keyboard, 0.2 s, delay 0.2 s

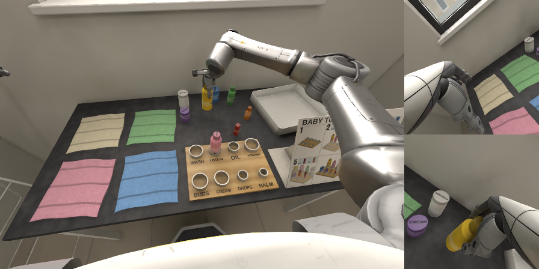R 28 450 617, 0 100 0, -14 0 99, 46, tips 13 18 134, 26 81 136, 7 80 135, -11 46 60. L -511 202 300, 0 100 0, 14 0 -99, 104, tips 9 10 133, 25 -112 135, 7 -113 135, -11 -113 131. Base. Head -8 52. Camera 629, 0 79 61, 100 0 0

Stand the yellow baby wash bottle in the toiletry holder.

R> a7 r1 s34 x15
